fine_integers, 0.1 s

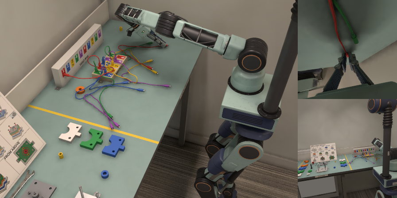R 505 -290 953, -62 -34 -70, 48 -88 1, 10. Base. Camera 27 1138 1928, 27 -69 -68, -93 -36 0
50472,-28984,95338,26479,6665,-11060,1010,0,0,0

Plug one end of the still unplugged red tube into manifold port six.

50529,-28854,96738,26536,6673,-10944,48,7,2,1
